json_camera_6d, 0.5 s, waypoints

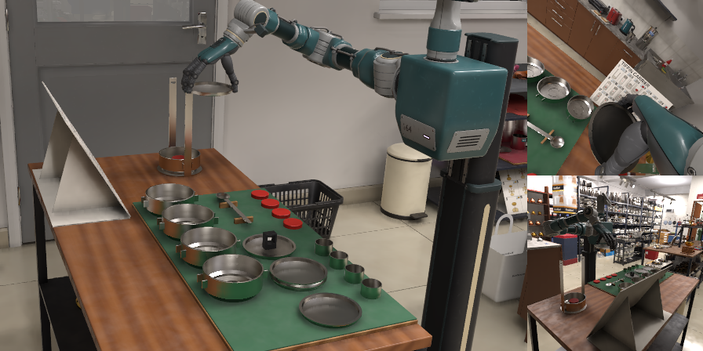R -134 -224 1856, -8 94 32, -89 8 -45, 96, tips 14 -17 120, 21 115 118, 4 116 119, -13 114 117, -28 109 98. Base. Camera 737, 5 -94 -34
{"arm": {"position": [-0.134, -0.224, 1.856], "rotation": [0.445, 0.324, -0.835, -0.892, 0.075, -0.447], "gripper": 0.096, "thumb": [0.014, -0.017, 0.120], "index": [0.021, 0.115, 0.118], "middle": [0.004, 0.116, 0.119], "ring": [-0.013, 0.114, 0.117], "little": [-0.028, 0.109, 0.098]}, "base": [0.000, 0.000, 0.000]}

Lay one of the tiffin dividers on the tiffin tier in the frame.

{"arm": {"position": [-0.188, -0.280, 1.960], "rotation": [0.356, 0.336, -0.872, -0.931, 0.048, -0.362], "gripper": 0.096, "thumb": [0.014, -0.002, 0.124], "index": [0.020, 0.104, 0.122], "middle": [0.005, 0.112, 0.120], "ring": [-0.012, 0.112, 0.118], "little": [-0.028, 0.110, 0.098]}, "base": [0.000, 0.000, 0.000]}
